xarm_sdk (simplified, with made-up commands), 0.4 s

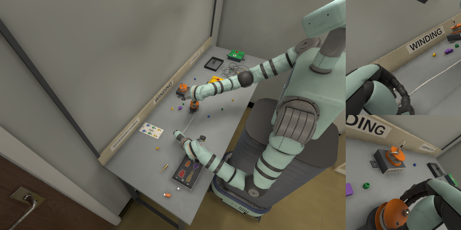R 497 4 61, 0 0 -100, 42 -91 0, 54, tips 13 6 105, 18 73 106, 3 72 105. L 455 260 40, 26 -40 -88, -94 10 -32, 0, tips 15 -32 90, 16 -44 91, 6 -37 57. Base. Camera 163 737 906, 36 -52 -77, -85 -53 -3
right.set_servo_cartesian([496.8, 4.4, 61.1, 179.9, -0.2, 25.0])
right.set_gripper_position(571)
right.move_thumb(13.0, 5.6, 104.8)
right.move_index(17.7, 73.0, 105.7)
right.move_middle(3.4, 71.7, 105.5)
left.set_servo_cartesian([455.1, 260.1, 40.3, -159.8, -20.6, -103.6])
left.set_gripper_position(0)
left.move_thumb(14.6, -31.9, 90.1)
left.move_index(15.9, -44.0, 91.2)
left.move_middle(5.6, -36.9, 56.6)
base.move(0.0, 0.0, 0.0)

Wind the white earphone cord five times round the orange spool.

right.set_servo_cartesian([496.8, 5.1, 61.6, 179.9, -0.1, 31.5])
right.set_gripper_position(501)
right.move_thumb(13.0, 9.3, 104.8)
right.move_index(17.7, 67.8, 105.7)
right.move_middle(3.4, 71.5, 105.6)
left.set_servo_cartesian([455.4, 258.5, 42.5, -159.8, -20.6, -103.7])
left.move_thumb(14.6, -33.5, 89.4)
left.move_index(16.5, -40.8, 89.5)
left.move_middle(4.7, -36.9, 56.3)
base.move(-0.1, 0.0, 0.0)
